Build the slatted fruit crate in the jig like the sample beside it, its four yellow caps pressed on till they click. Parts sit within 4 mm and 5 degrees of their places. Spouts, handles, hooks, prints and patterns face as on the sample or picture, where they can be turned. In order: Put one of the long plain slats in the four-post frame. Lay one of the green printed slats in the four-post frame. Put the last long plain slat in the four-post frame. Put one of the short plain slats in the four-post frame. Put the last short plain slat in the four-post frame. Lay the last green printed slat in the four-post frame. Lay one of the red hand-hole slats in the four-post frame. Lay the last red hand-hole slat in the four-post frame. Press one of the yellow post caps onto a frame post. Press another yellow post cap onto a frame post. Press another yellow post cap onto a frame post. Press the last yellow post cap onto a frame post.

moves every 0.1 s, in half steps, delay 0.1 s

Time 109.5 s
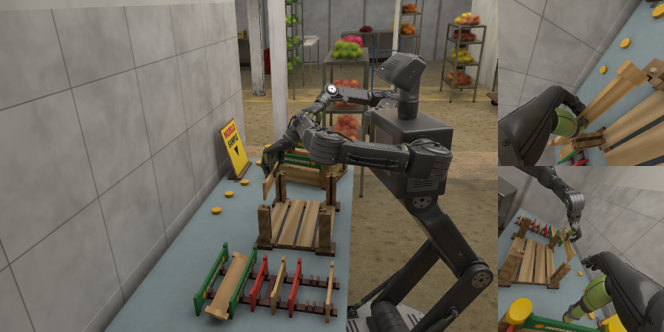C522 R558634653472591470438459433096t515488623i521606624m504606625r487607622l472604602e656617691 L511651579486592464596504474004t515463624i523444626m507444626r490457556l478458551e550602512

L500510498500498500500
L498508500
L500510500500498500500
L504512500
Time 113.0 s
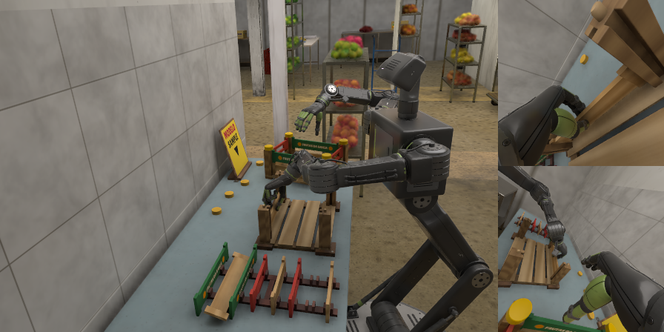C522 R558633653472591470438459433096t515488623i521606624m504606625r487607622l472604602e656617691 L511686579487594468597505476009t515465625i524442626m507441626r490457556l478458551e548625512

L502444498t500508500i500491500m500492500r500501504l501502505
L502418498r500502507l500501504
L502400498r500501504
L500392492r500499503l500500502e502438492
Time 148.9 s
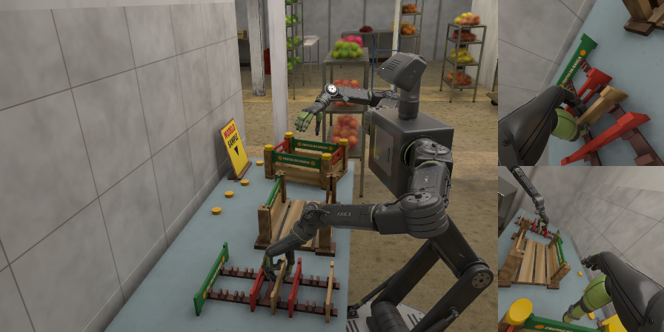C522 R558633653472591470438459433096t515488623i521606624m504606625r487607622l472604602e656617691 L509691479492594468596500473017t515469625i524436625m507438626r490460566l478461559e592619440

Lt500495500i500505500m500506500
Lt500495500i500505500m500506500
L502498500t500500499i500505500m500501499
Lt500500499i500505500
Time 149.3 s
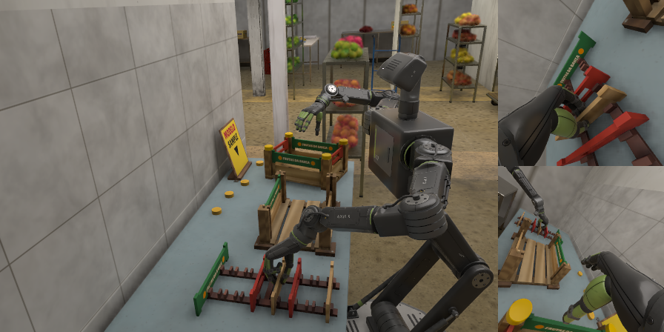C522 R558633653472591470438459433096t515488623i521606624m504606625r487607622l472604602e656617691 L509692479492594468596500473007t515465625i524442625m507444626r490460566l478461559e592620440

Li500505500
L500496498t500495499i500501499m499503499
L502474500t501488497i499503498m499506498r500499498l501500499
L502448500t501483495i498505497m499508497r500500497l501499497
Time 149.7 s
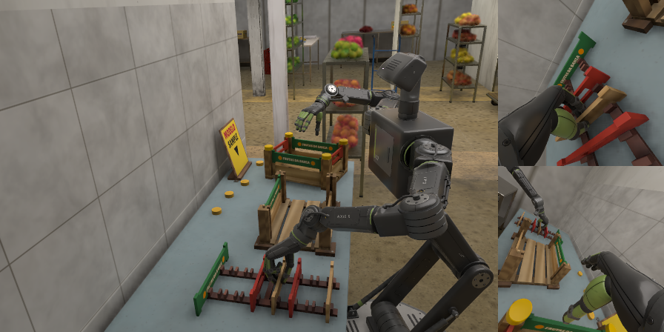C522 R558633653472591470438459433096t515488623i521606624m504606625r487607622l472604602e656617691 L509692479492594468596500473007t515466624i524445626m507444625r490460566l478461559e592620440

L502420500t502483494i498507497m500509496e514466494
L502402500500502500500i498508497r500500497l501500497e518460492
L502394500500514500500t501485495r500500497l500500498e522466492
L504394500500524500500l500500498e528470490
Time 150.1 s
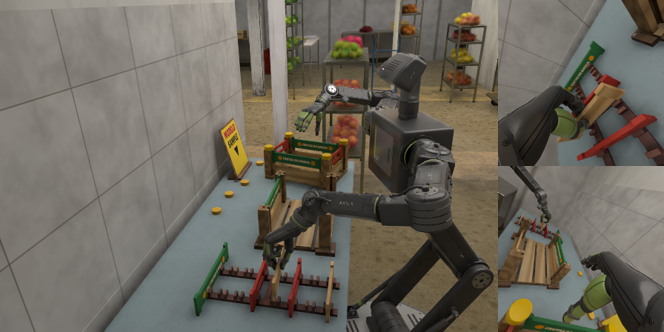C522 R558633652472591470438459433096t515488623i521606624m504606625r487607622l472604602e656617691 L509676479491594468596500473004t516463624i524444625m507445625r490460563l479460556e595614439

L506398504500532500500r500500497l500500498
L508406514500536500500
L514422534500536500500r500499497l500499498
L519440556500536500500
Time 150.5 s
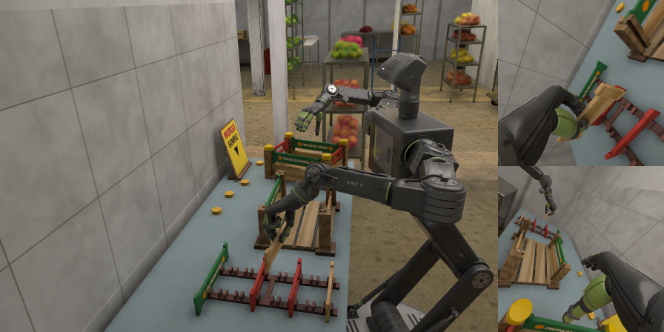C522 R558633652472591470438459433096t515488623i521606624m504606625r487607622l472604602e656617691 L510654480484594471588500452004t516464624i523444625m507445625r491460559l479460554e600608437

L523464578500534500500
L527484592500532500500r499499499l500499499e476482514
L529496598500530498500e470482516
L529498598500528498500e464484519
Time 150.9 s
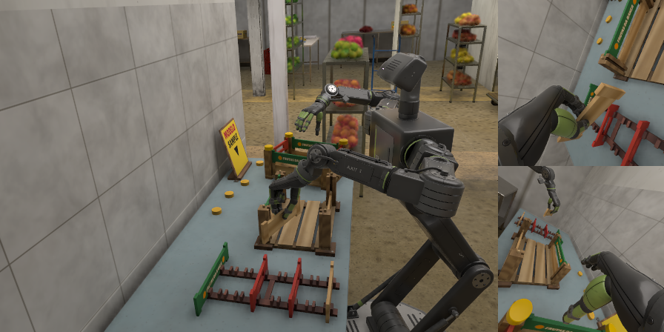C522 R558633652472591470438459433096t515488623i521606624m504606625r487607622l472604602e656617691 L514645497477594476572500431004t516464624i523444625m507445625r490459557l478459552e597605439

L529500598500528500500m498509496r500499499l500499499e460484523
L529500598500528500500e458484525
L529500598502528500500e454484531
L529500598502528500500
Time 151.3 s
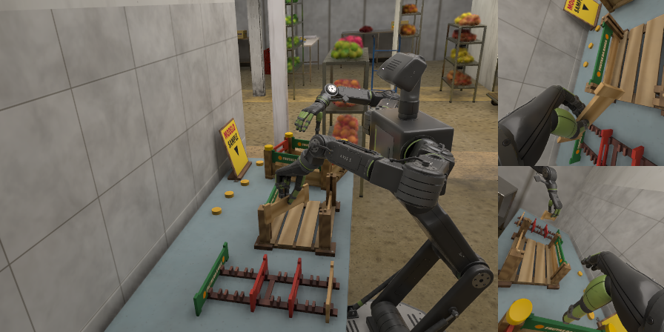C522 R558633653472591470438459433096t515488623i521606624m504606625r487607622l472604602e656617691 L520645519473594481556500417004t515464624i523444625m506446625r490458556l478458551e588601444

L531500596500528500500
L531500596500526500500
L529500598502528500500e447484555
L529500598502528500500e449484559
